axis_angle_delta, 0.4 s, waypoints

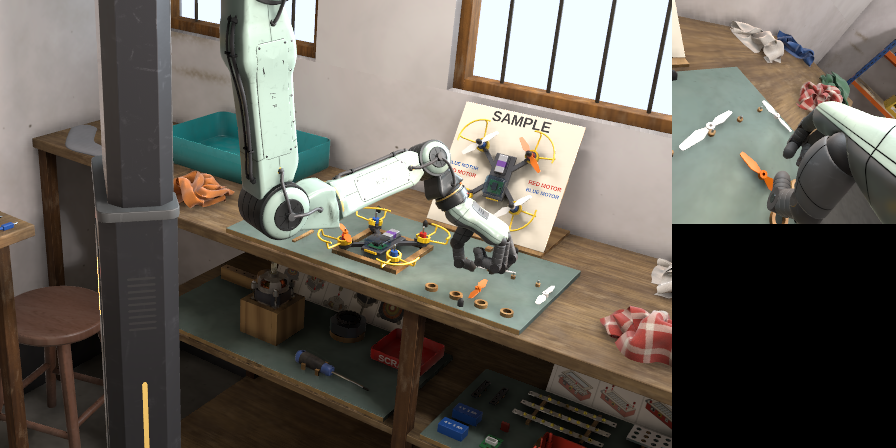R 558 73 57, 2 -1 -100, 85 -52 2, 10, tips 22 35 129, 24 77 131, 8 52 89, -13 48 79. Base. Camera -202 -1378 838, 27 88 -40, 96 -27 6

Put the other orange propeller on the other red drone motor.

position: 0.4 0.7 -4.2; rotation: -0.73 -0.49 -0.48 0.9; gripper: 1.0; thumb: 0.0 0.0 0.0; index: 0.0 0.0 0.0; middle: 0.0 0.0 0.0; ring: 0.0 0.0 0.0
base: 0.0 0.0 0.0
